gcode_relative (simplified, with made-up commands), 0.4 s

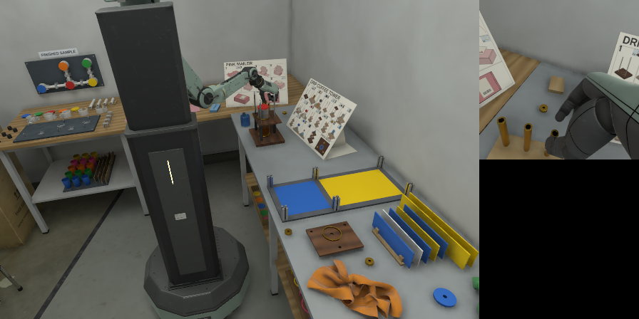R 516 -563 136, 38 -1 -93, -3 -100 0, 16, tips 19 31 148, 20 81 150, 8 52 89, -13 48 80. Base. Camera -1233 -145 885, 83 -10 -54, -17 -98 -7

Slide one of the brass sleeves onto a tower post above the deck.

G91 G1 X-0.5 Y0.7 Z-21.8 A0.0 B0.0 C0.0 S15.4
M100 (thumb) -0.6 1.4 0.2
M100 (index) 0.4 -1.0 -0.1
